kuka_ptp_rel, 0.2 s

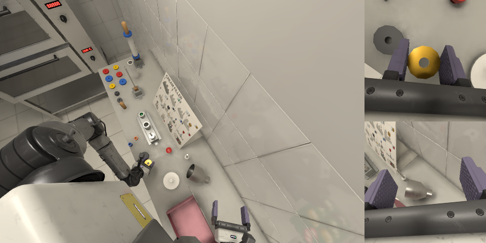R joints -46 -6 6 140 59 -49 115, 250 -155 394, 77 54 -35, 57 -82 0, 94. L joints 5 41 -103 93 -40 -76 -47, 118 249 86, 62 16 -77, 26 -97 0, 45. Torso joints 676. Base. Head 45 69. Camera 200 39 1010, 26 26 -93, 71 -71 0

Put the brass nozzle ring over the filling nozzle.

L: PTP_REL {A1 0.34, A2 2.68, A3 3.58, A4 4.94, A5 4.75, A6 -3.01, A7 0.65}
L: GRIP(35.1)
